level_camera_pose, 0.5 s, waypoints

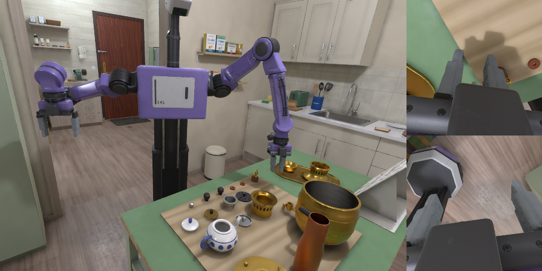R -517 293 756, 0 100 0, -98 0 -19, 94. L 374 462 887, 1 99 -11, -100 1 -2, 30. Base. Camera 578, 2 34 94, 100 -6 0
R371573439500600500402500481094 L594615472501599489400501498030 B500500500

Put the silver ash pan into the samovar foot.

L561615430490598481414501550030
